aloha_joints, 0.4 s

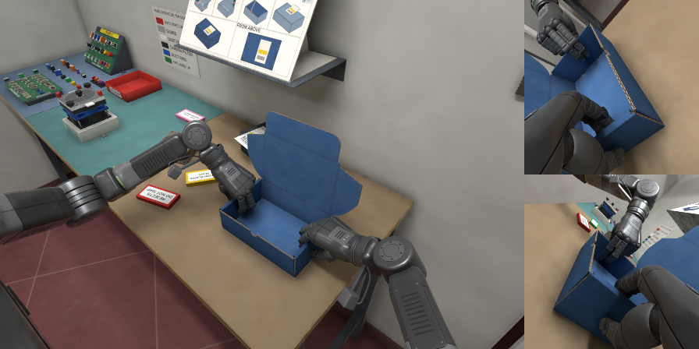R joints 66 45 -74 82 130 -45 -80, 531 -107 42, 17 41 -89, 8 90 43, 4, tips 16 39 122, 24 58 124, 9 59 124, -11 43 56, -22 42 51. L joints 52 25 -36 81 72 -84 -62, 543 119 32, 17 1 -99, 2 100 1, 5, tips 15 -34 123, 22 -54 124, 6 -55 123, -10 -43 54, -22 -41 51. Torso joints 252. Base. Camera 121 -313 643, 59 49 -64, 62 -79 -3
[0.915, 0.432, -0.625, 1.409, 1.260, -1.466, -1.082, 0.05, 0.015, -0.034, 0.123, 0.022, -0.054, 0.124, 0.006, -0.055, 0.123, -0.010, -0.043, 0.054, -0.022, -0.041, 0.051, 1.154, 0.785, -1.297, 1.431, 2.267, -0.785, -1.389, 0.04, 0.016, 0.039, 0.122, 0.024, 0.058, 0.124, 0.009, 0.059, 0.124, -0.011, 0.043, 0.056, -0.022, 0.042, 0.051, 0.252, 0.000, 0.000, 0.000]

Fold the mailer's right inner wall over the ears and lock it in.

[0.905, 0.426, -0.632, 1.383, 1.260, -1.462, -1.093, 0.01, 0.017, -0.051, 0.117, 0.022, -0.050, 0.122, 0.005, -0.051, 0.121, -0.010, -0.043, 0.056, -0.022, -0.042, 0.051, 1.198, 0.770, -1.349, 1.422, 2.235, -0.786, -1.344, 0.01, 0.019, 0.064, 0.110, 0.021, 0.044, 0.119, 0.006, 0.046, 0.118, -0.011, 0.043, 0.056, -0.021, 0.042, 0.051, 0.252, 0.000, 0.000, 0.000]
